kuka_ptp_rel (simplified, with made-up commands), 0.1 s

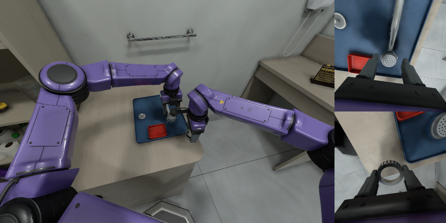R joints 98 21 87 98 63 107 -68, 450 0 86, 0 1 -100, 93 36 0, 59. L joints 115 26 59 84 89 88 51, 562 126 85, 1 -1 -100, 49 -87 1, 57. Torso joints 630. Base. Head 16 48. Camera 126 21 565, 65 19 -74, 27 -96 0

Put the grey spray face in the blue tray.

R: PTP_REL {A1 0.01, A2 0.08, A3 0.01, A4 0.09, A5 0.01, A6 -0.01, A7 0.03}
R: GRIP(49.8)
L: PTP_REL {A1 0.05, A2 -0.01, A3 0.07, A4 0.30, A5 -0.05, A6 -0.04, A7 0.34}
